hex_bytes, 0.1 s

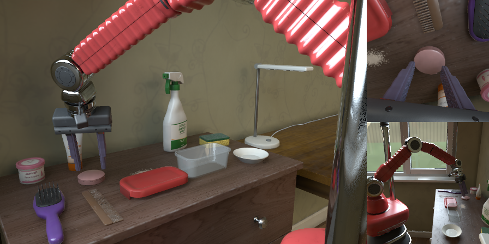R -246 300 778, -5 93 36, -99 1 -15, 53. Camera 349, 0 23 97, 100 1 0

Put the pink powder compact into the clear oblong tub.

7FB80C8018388028D04B7
